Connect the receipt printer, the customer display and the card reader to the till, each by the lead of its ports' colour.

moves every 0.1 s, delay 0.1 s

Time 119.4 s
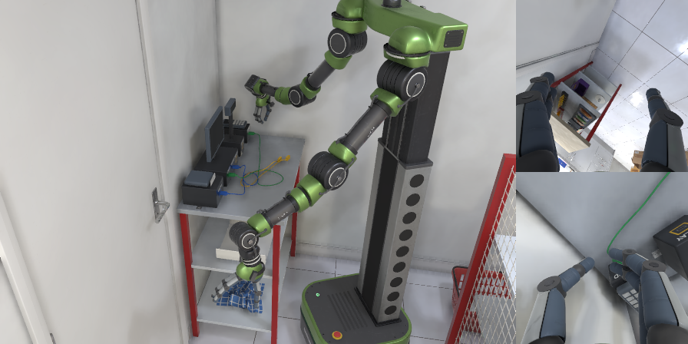C532 R508778840500600500428500431020t500481645i512518647m488518647e553710764 L484789524460588473588545518126t500575645i512426647m488426647e558699578

hold
hold
B502504500
B507515500
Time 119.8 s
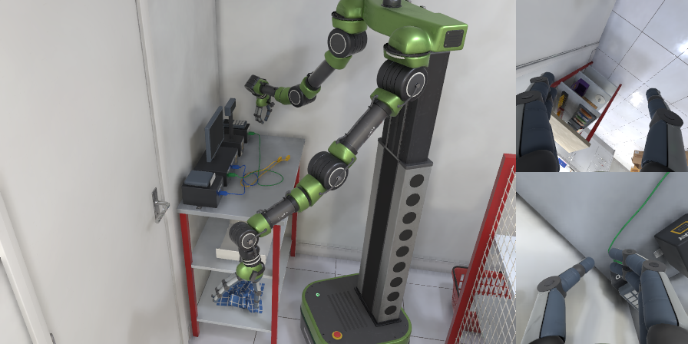C532 R508778840500600500428500431020t500481645i512518647m488518647e553710764 L483789524460588473588545518126t500575645i512426647m488426647e558699577

B514530500
B519541500
R500494492 B521544500
B518539500
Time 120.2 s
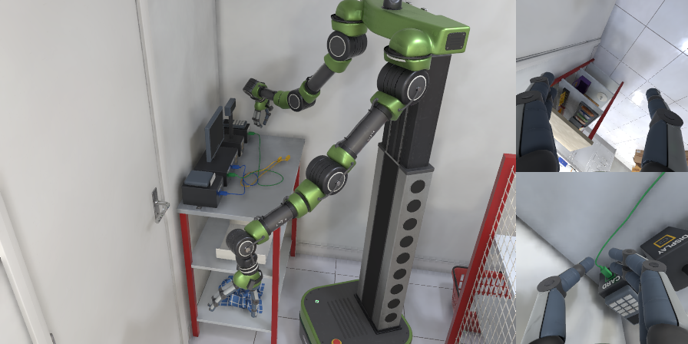C532 R505778823500600500428500431020t500481645i512518647m488518647e550711747 L480789507460588473588545518126t500575645i512426647m488426647e554697560

B513527500
B505512500
hold
hold
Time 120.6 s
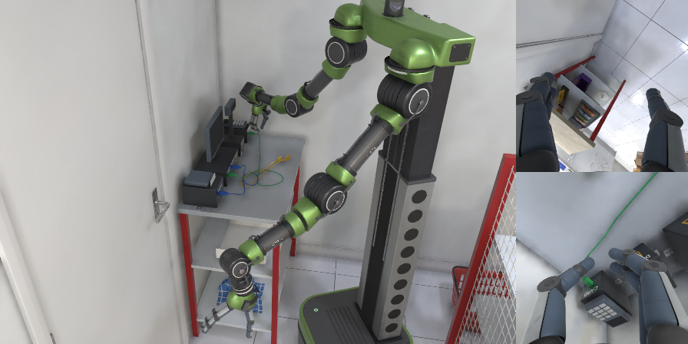C532 R503777814500600501428501431020t500481645i512518647m488518647e548710740 L478790498461588474588545518126t500575645i512426647m488426647e554700553

hold
hold
hold
hold
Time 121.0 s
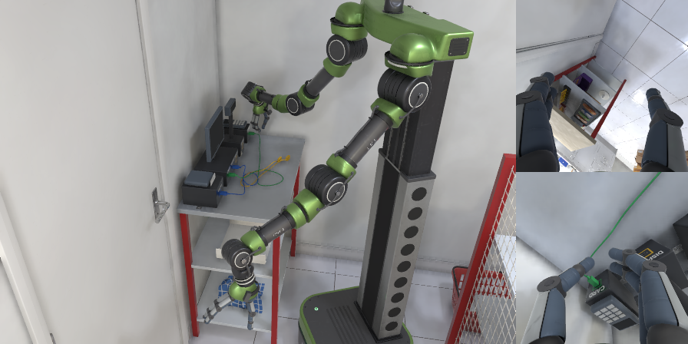C532 R504778817500600500428500431020t500481645i512518647m488518647e548710740 L479789500460588473588545518126t500575645i512426647m488426647e553698553

hold
hold
hold
hold
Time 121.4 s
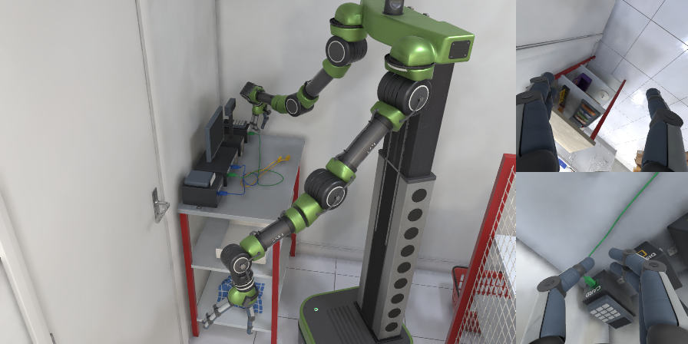C532 R504778815500600500428500431020t500481645i512518647m488518647e548710740 L479789499460588473588545518126t500575645i512426647m488426647e554699553

hold
hold
R511499491501506502500
R523502484502514504500
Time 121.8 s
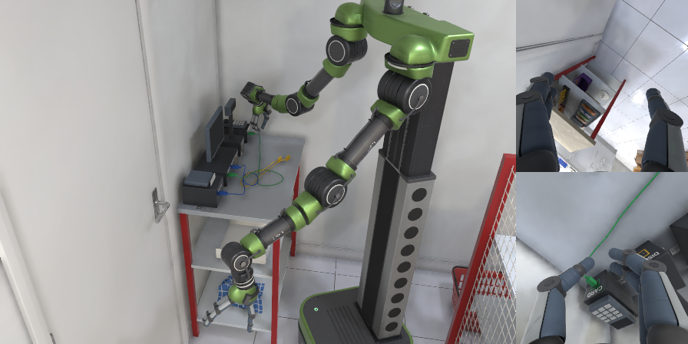C532 R504778815500600500427500432020t500481645i512518647m488518647e549711739 L479789500461588473588545518126t500575645i512426647m488426647e553698553

R535505479503523507500
R540506476503530509500
R541506474503534511500
R541507474502536512500
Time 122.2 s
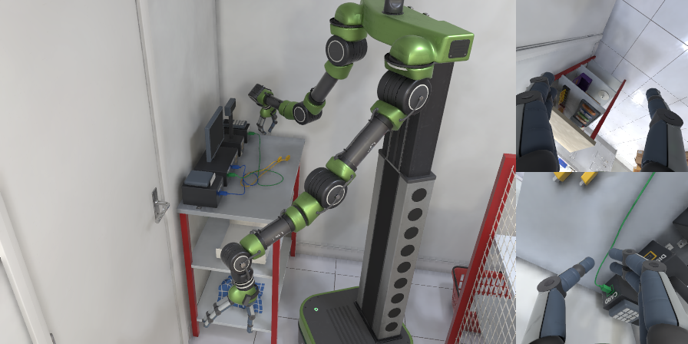C532 R516780808491599505410494457020t500481645i512518647m488518647e559719730 L479789500460588473588545518126t500575645i512426647m488426647e554699553

R541507473501536513500
R541508474500536513500
R541509474499535514500
R540511474498535514500
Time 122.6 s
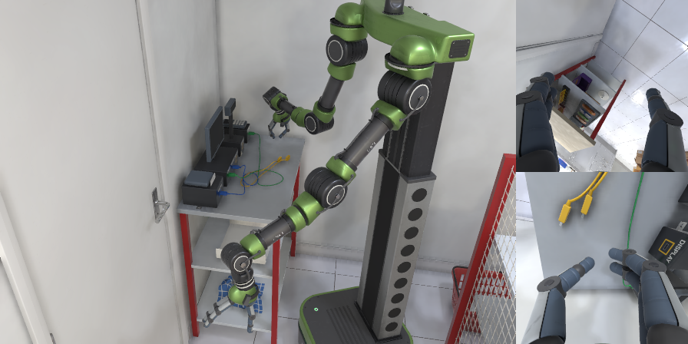C532 R529783799479597513402479498020t500481645i512518647m488518647e571725720 L479789499460588473588545518126t500575645i512426647m488426647e553698553

R540512474497534515500
R539514475496533516500
R534514478495529514500
R528515482496524512500
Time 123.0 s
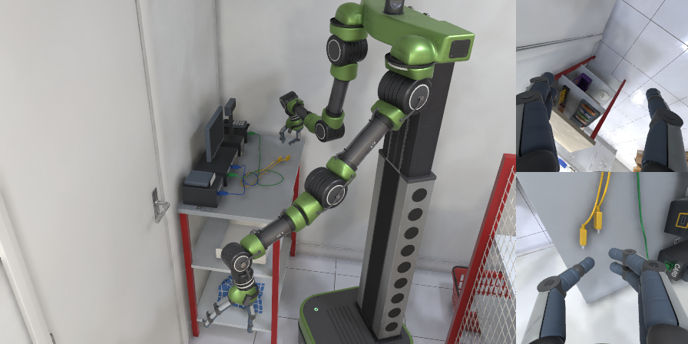C532 R542787791468593519414463535020t500481645i512518647m488518647e581729709 L479789499460588473588545518126t500575645i512426647m488426647e553698553

R520514488497515507500
R514513492
R508510496
hold
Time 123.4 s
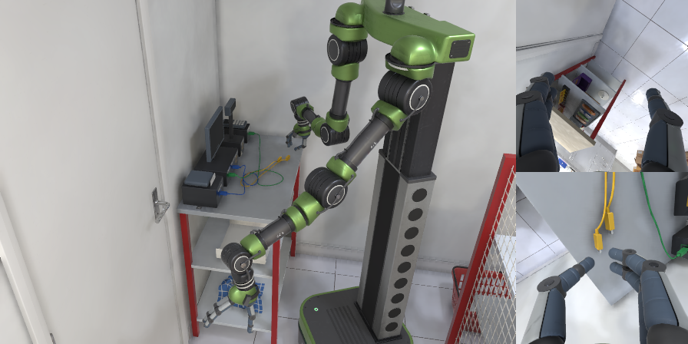C532 R547792788465591521422459547020t500481645i512518647m488518647e583729704 L479789499460588473588545518126t500575645i512426647m488426647e553698553

R502503500
hold
R501500500
hold
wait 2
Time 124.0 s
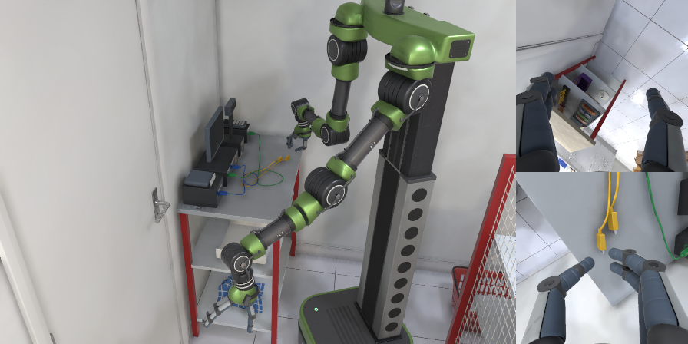C532 R547793788466591521422460547020t500481645i512518647m488518647e584729704 L479789499460588473588545518126t500575645i512426647m488426647e553698553

hold
R501500501
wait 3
R488514502499499499500
R477528503498498498500
R477533503
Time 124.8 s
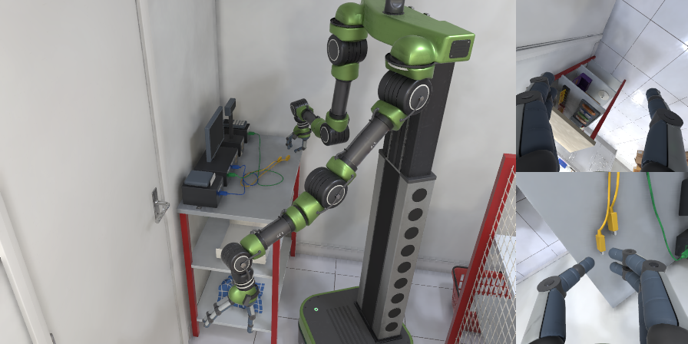C532 R544796788466592520421461547020t500481645i512518647m488518647e582729707 L479789499460588473588545518126t500575645i512426647m488426647e553698553

R486528502498499498500
R495520501499500499500
R499514500
hold
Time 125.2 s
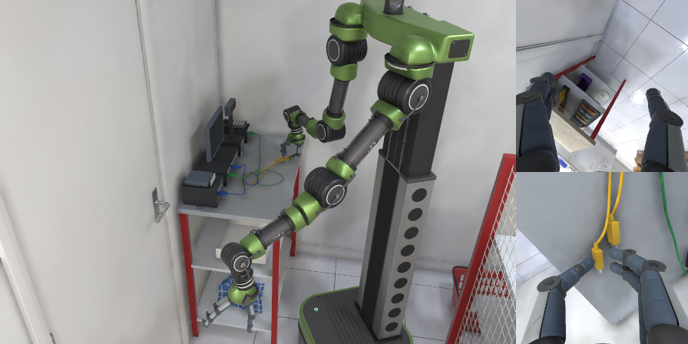C532 R540805789468593518420463547020t500481645i512518647m488518647e580728711 L479789500460588473588545518126t500575645i512426647m488426647e553698553

hold
hold
R502500500t500504500i500496500m500496500
Rt500505500i500495500m500495500
Ri500495500m500495500
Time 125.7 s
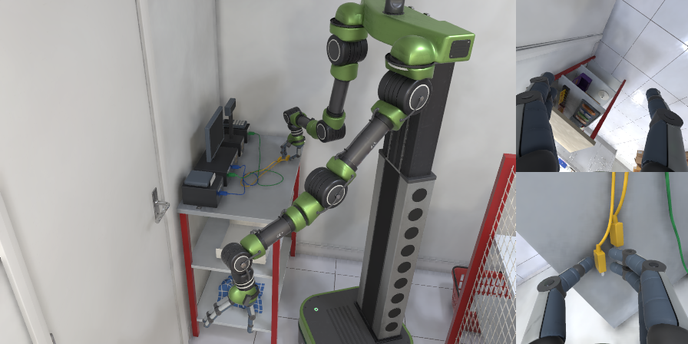C532 R540806789468593518420463547018t500482645i512517647m488517647e580728711 L479789499460588473588545518126t500575645i512426647m488426647e553698553

Ri500498500m500498500
Rt500511496i500491497m500491497
Rt500524487i500481491m500481491
Rt500531480i500474486m500474486
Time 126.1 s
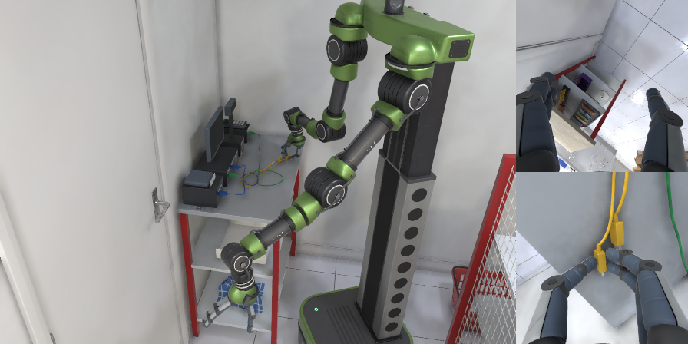C532 R540806789468593518420463547009t500487645i512513646m488513646e580728711 L479789499460588473588545518126t500575645i512426647m488426647e553698553

R503500498t500527484i500477489m500478489
R506499497
R509499496t500527484i500476488m500477488
R509499495t500521489i500481492m500482492
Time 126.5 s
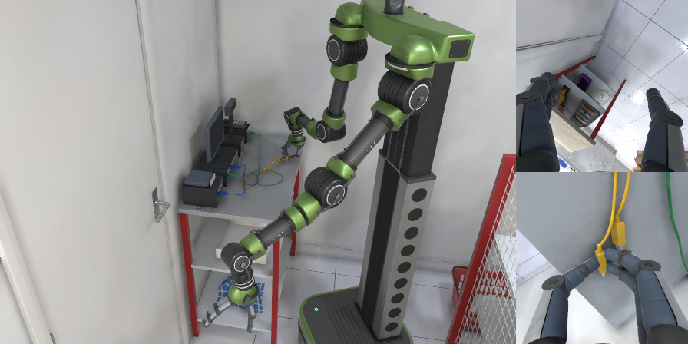C532 R541806788468593518420463547006t500489643i512512646m488512646e581728709 L479789499460588473588545518126t500575645i512426647m488426647e553698553

R507499496t500507497i500493498m500494498
Rt500499500i500501500m500501500
Rt500498500i500502500m500502500
Rt500498500i500503500m500503500
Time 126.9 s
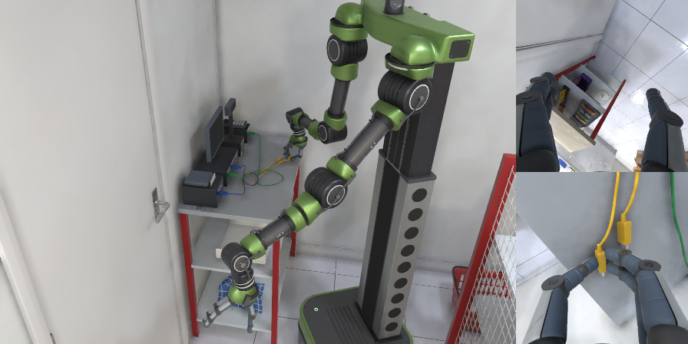C532 R543806787468593518420463547009t500487644i512513646m488513646e581729708 L479789499460588473588545518126t500575645i512426647m488426647e553698553

hold
hold
hold
R502498500
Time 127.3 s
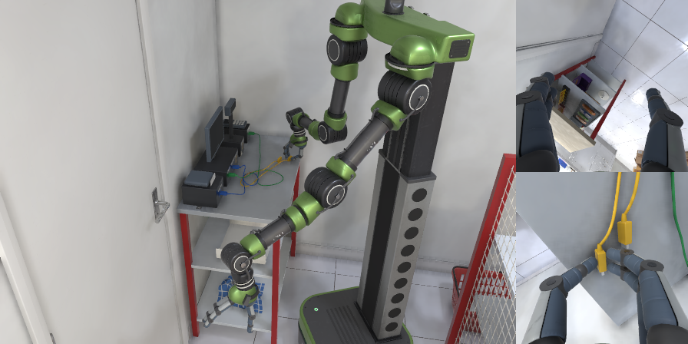C532 R543806787468593518420463547013t500485644i512515646m488515646e581729708 L479789499460588473588545518126t500575645i512426647m488426647e553698553

R503494499i500501500m500501500
R505489499
R510484502501500502500
R515482505502500504500t500498501i500502500m500501500
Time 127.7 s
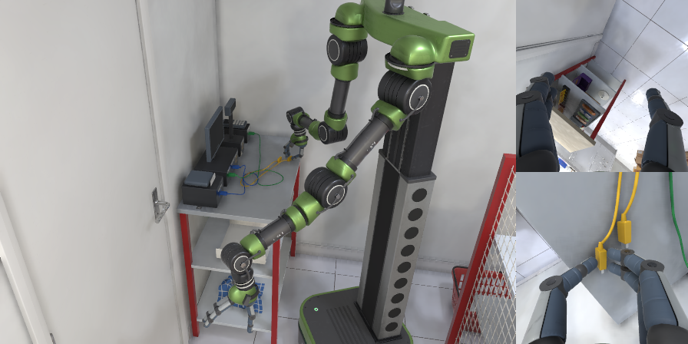C532 R544803787468593519420463547013t500485644i512516646m488516646e582729707 L479789499460588473588545518126t500575645i512426647m488426647e553698553

R514485505502500504500t500497501m500502500
R510490502t500497501
R505495500t500497501
R502497500
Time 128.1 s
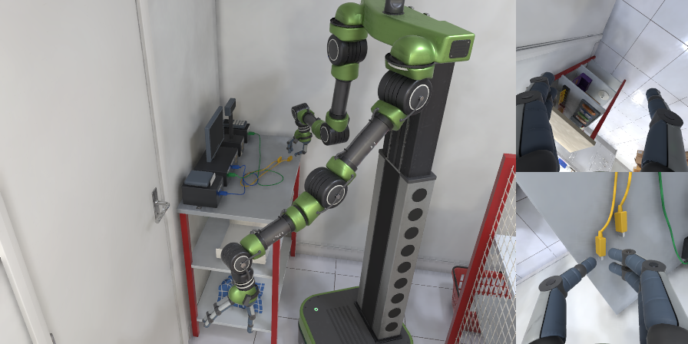C532 R548799788464591520421459546018t500483645i512517646m488517646e583729705 L479789499460588473588545518126t500575645i512426647m488426647e553698553

hold
hold
hold
R496510494501505502500m500500501
R492520488502510503500
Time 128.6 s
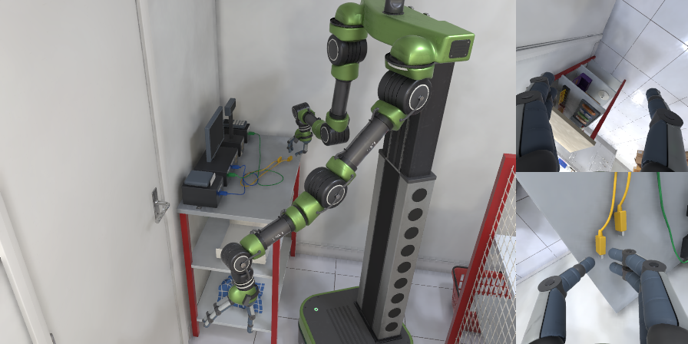C532 R548798788464591520421459546019t500481646i512517646m488518646e584729704 L479789499460588473588545518126t500575645i512426647m488426647e553698553

R493523487502509502500
R496517493
R498509499501502501500
R497504503
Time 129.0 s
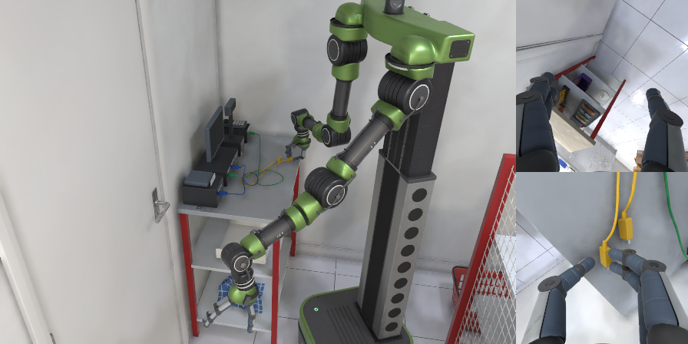C532 R545805785464590525427456552020t500481646i512518646m488518647e584729702 L479789499460588473588545518126t500575645i512426647m488426647e553698553

R495503504
R494503505499500499500m500499499
R493503506495500494500
R493503506492500489500
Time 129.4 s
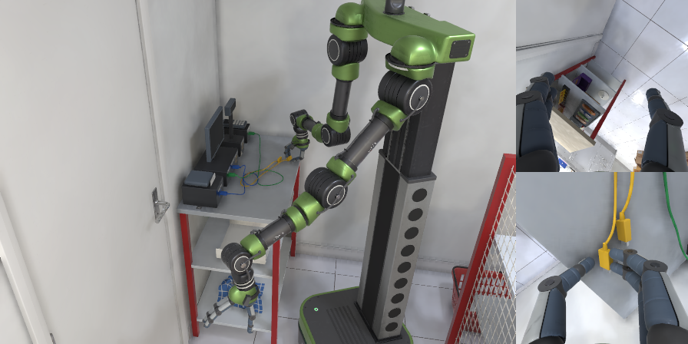C532 R544806786464590526427456552021t500481646i512519646m488519647e583729705 L479789499460588473588545518126t500575645i512426647m488426647e553698553

R494503505489500486500m500498499
R497503503488500484500
R500502501489500484500
R502502499490500485500i500498500m500499500
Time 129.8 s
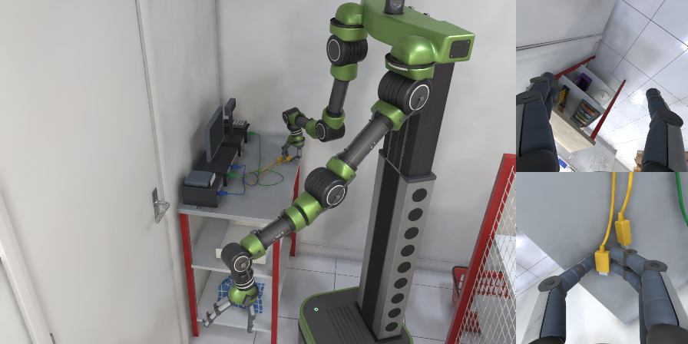C532 R542807787479597515422474557020t500482645i512519646m488518646e577727716 L479789499460588473588545518126t500575645i512426647m488426647e553698553

R505502497491500487500
R505502497492500489500t500507498i500494499m500495499
R504503497494500493500t500523489i500481493m500482493
R503503498t500537477i500470485m500471486
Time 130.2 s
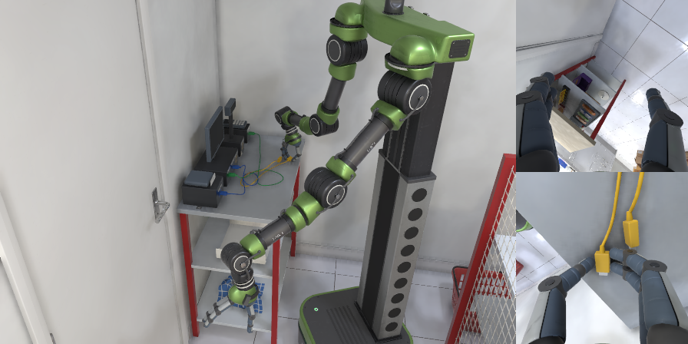C532 R543807786494600505419492558018t500483645i512518647m488518646e572725722 L479789499460588473588545518126t500575645i512426647m488426647e553698553

R502502499t500539473i500466481m500467482
Ri500465480m500466481
Rt500535476m500465481
Ri500464480
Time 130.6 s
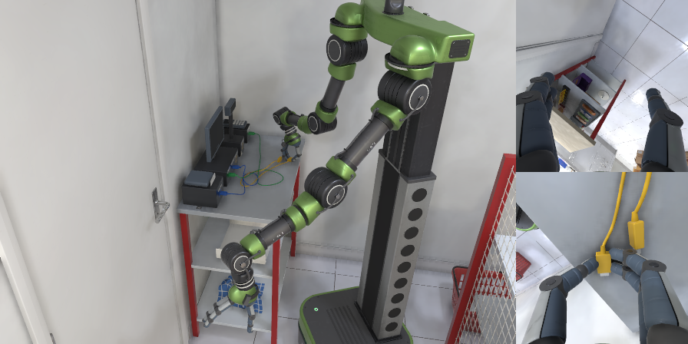C532 R543808786496600503419495558014t500487643i512518646m488517646e572725723 L479789499460588473588545518126t500575645i512426647m488426647e553698553

Rt500535477
hold
R500495500501496501500
R498484499504491502500
R494473497505482502500
R489467494505474500500
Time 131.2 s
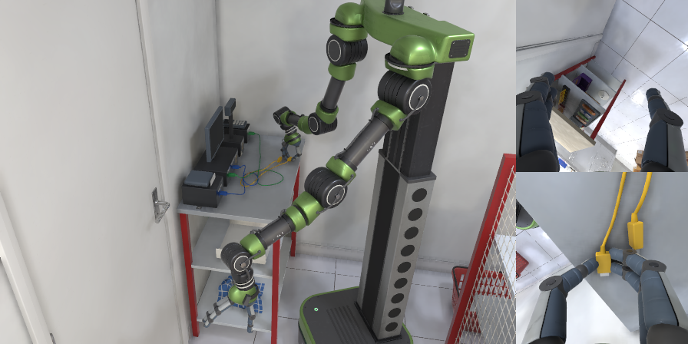C532 R543806786494600505416492553014t500487643i512518646m488517646e573726719 L479789500460588473588545518126t500575645i512426647m488426647e553698553

R482467492503467498500
R475470490501464497500
R469475489499463496500
R465479488498464495500
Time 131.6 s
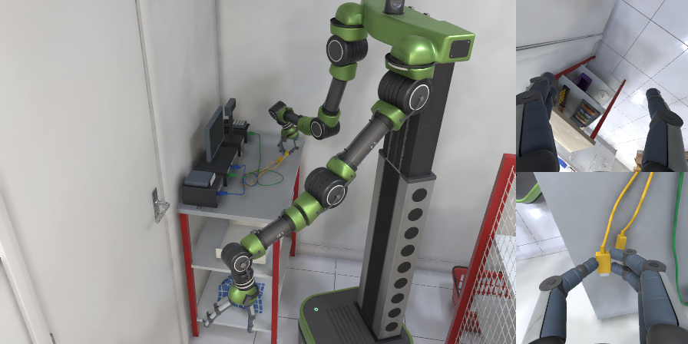C532 R536795783494600506402493518014t500487643i512518646m488517646e573727714 L479789499460588473588545518126t500575645i512426647m488426647e553698553

R463483487498464495500t500534478m500465480
R462487487499463496500
R462491487500463498500
R462494486500463499500
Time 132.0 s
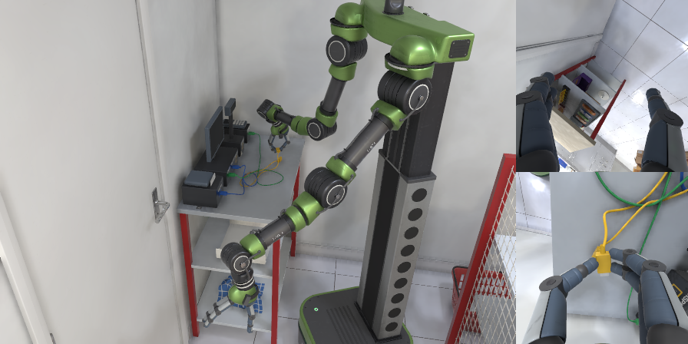C532 R524790779498600502403498476014t500487643i512518646m488517646e569727713 L479789500460588473588545518126t500575645i512426647m488426647e553699553

R462496486500463499500
R462499487500463499500
R462502487500463499500
R462504488500463499500
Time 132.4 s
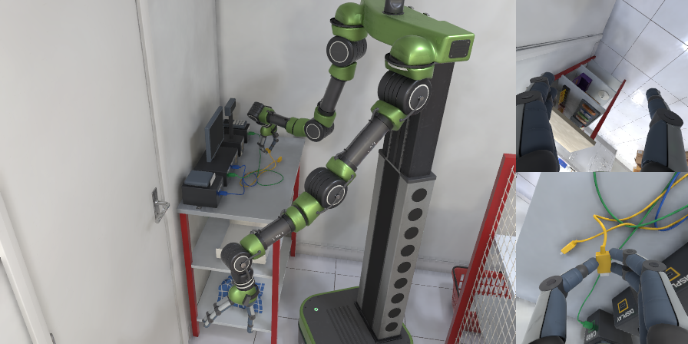C532 R510789774499600501422500437014t500487643i512518646m488517646e566726711 L479789499460588473588545518126t500575645i512426647m488426647e554699553

R461507489500463500500
R462510490500463500500
R464513491500465500500
R468516493500470500500
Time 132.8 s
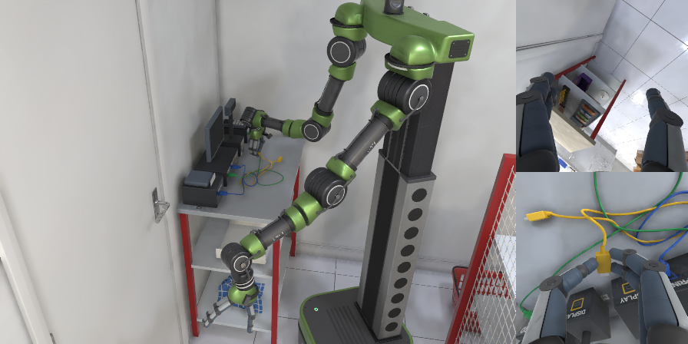C532 R497791771500600500456500410014t500487643i512518646m488517646e563726711 L479789499460588473588545518126t500575645i512426647m488426647e554699553

R474517495500478500500t500534479i500464479
R480517498500487501500
R485513500
R488508501
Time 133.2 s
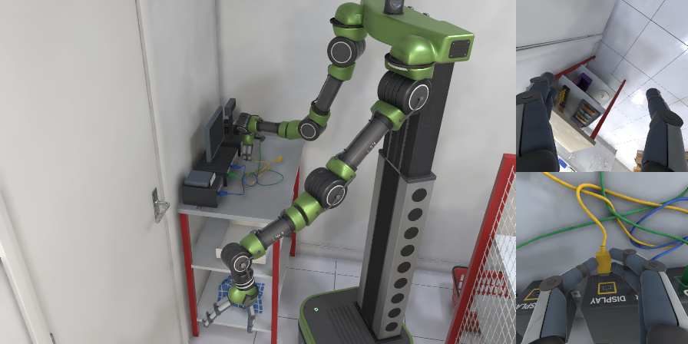C532 R488797769500600500480500402014t500487643i512518646m488517646e559724712 L479789499460588473588545518126t500575645i512426647m488426647e554699553

R490502502
R493500502
R496499501
hold
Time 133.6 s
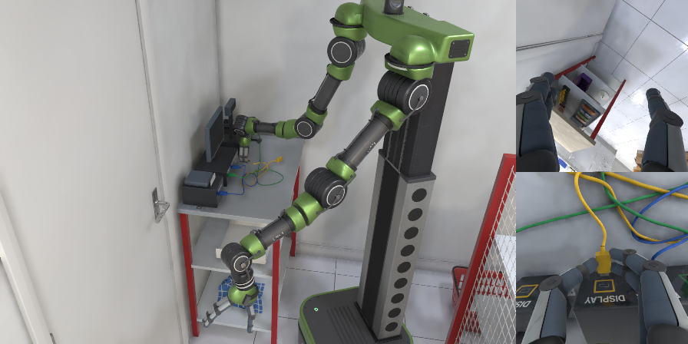C532 R485799770500600500480500402014t500487643i512518646m488517646e556723713 L479789499460588473588545518126t500575645i512426647m488426647e554699553

Rt500533480m500464479
hold
hold
R500499501
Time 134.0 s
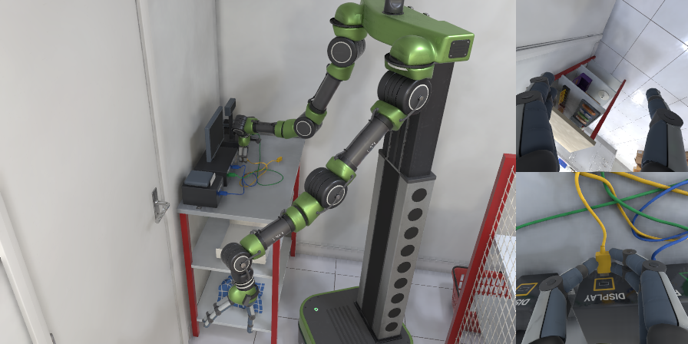C532 R484799770500600500480500402014t500486643i512518646m488517646e556723713 L479789499460588473588545518126t500575645i512426647m488426647e554699553

R498499502499500500500
R496499503498499500500
R495499503
R494499503497499500500
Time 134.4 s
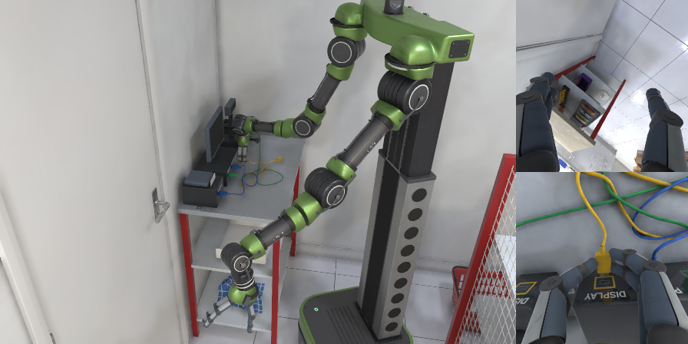C532 R483799770500600499481499402014t500486643i512518646m488517646e554722714 L479789499460588473588545518126t500575645i512426647m488426647e554699553

R494498503497499500500
R494498503498499501500
R494499502
R494499501
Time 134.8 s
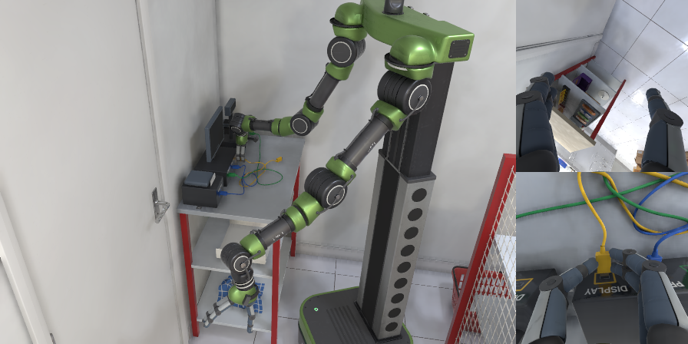C532 R481799771500600496482496402014t500486643i512518646m488517646e552721716 L479789499460588473588545518126t500575645i512426647m488426647e554699553

R494499501
R494499501
R492499502
R491498502
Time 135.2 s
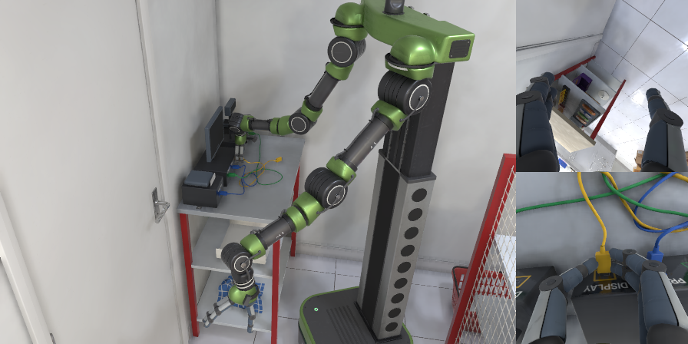C532 R479799772500600496482496402014t500486643i512518646m488517646e550720717 L479789499460588473588545518126t500575645i512426647m488426647e554699553

R489498502
R488498503t500533481i500463478m500464478
R487498503
R487498503
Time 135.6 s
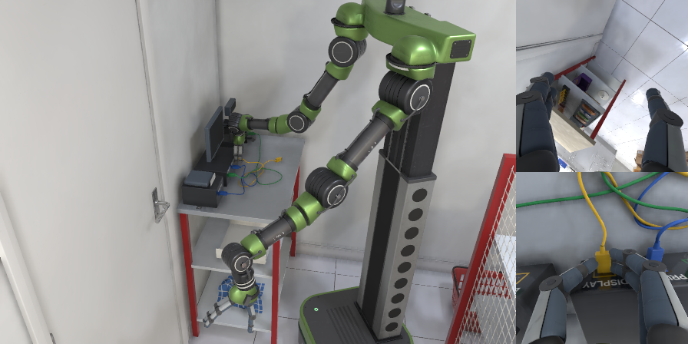C532 R478799772500600496482496402014t500486643i512517646m488517646e547718718 L479789499460588473588545518126t500575645i512426647m488426647e553698553

R486498504500500501500t500537474i500466482m500467483
R485498504
hold
R499502501500500500500
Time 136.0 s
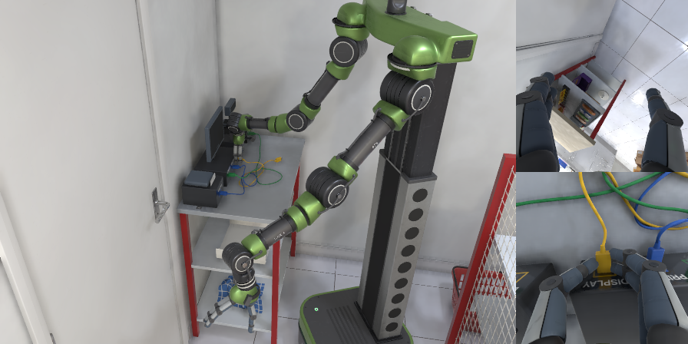C532 R478799772501600495483495402014t500487643i512518646m488517646e546718719 L480789499460588473587545518126t500575645i512426647m488426647e553698553

hold
hold
hold
hold
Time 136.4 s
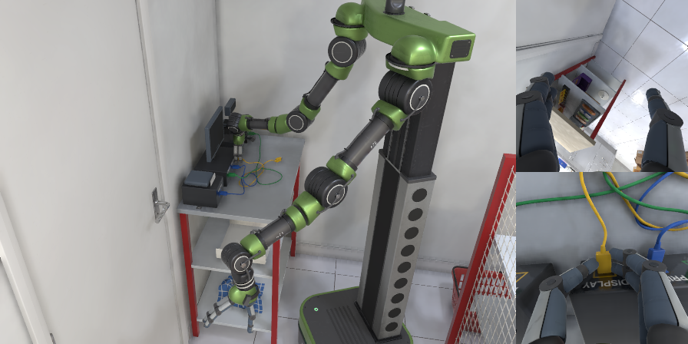C532 R478799772501600495484495401014t500487642i512518647m488517646e547719718 L479789499460588473588545518126t500575645i512426647m488426647e553698553

hold
R500500500t500528483i500473487m500474488
R503499499t500510496i500490497m500490497
R504499499t500499500i500501500m500501500
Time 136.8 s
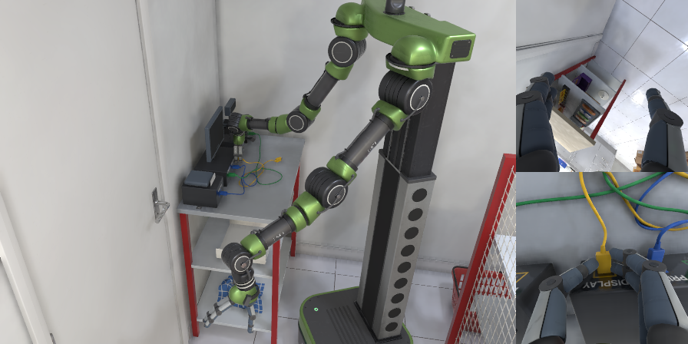C532 R478799772501600495484496401014t500486643i512518647m488518646e548719718 L479789499460588473588545518126t500575645i512426647m488426647e553698553

R505498499t500498500i500502500m500502500
R506493498t500497500i500503500m500503500
R508487498
R510477498
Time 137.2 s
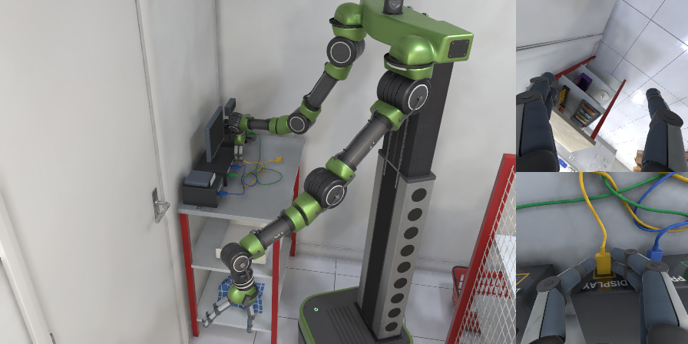C532 R479797771501600495483495401021t500483643i512521647m488520646e550720717 L478789499460588473588545518126t500575645i512426647m488426647e554699553

R513472498500501500500t500498502i500497499m500497500
R517474499501507500500t500504500i500491498m500493498
R519479501502514501500t500498502i500496500m500497500
R523486503503523502500t500508497i500491497m500492497
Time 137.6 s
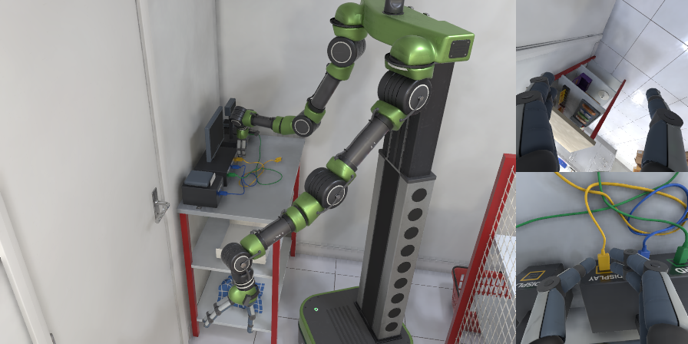C532 R484789771500600496477496403015t500484644i512516646m488516646e555722714 L479789499460588473588545518126t500575645i512426647m488426647e554699553

R524491504504529503500t500520491i500483494m500483494
R526495504505534503500t500497502i500502501m500502501
R526496504505535504500t500492504
R527497504504536504500t500486506
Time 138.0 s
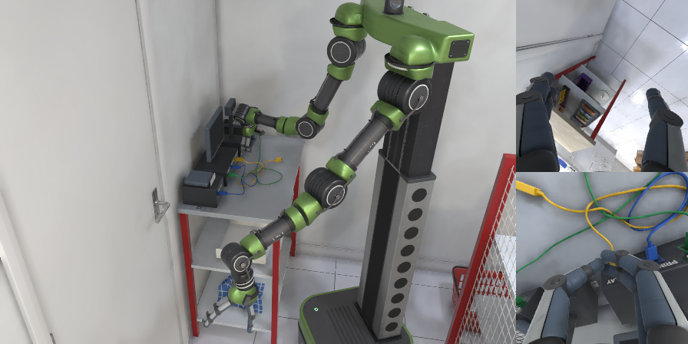C532 R492786773496600502444500417008t500487644i512512645m488513645e559724713 L479789499460588473588545518126t500575645i512426647m488426647e554699553

R527498504504536505500
R527498504503536506500
R527499504503536506500i500501500
R528499504502535507500
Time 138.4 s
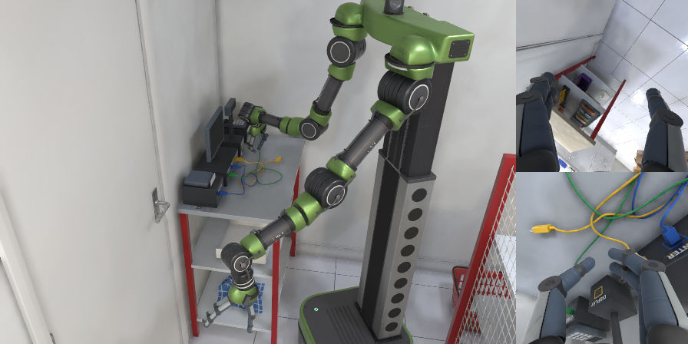C532 R501786774491599509415497448019t500481645i512517647m488518646e563725712 L479789499460588473588545518126t500575645i512426647m488426647e554699553

R527500504502535508500
R527501504502535509500
R527501504501535509500
R527501504501535511500
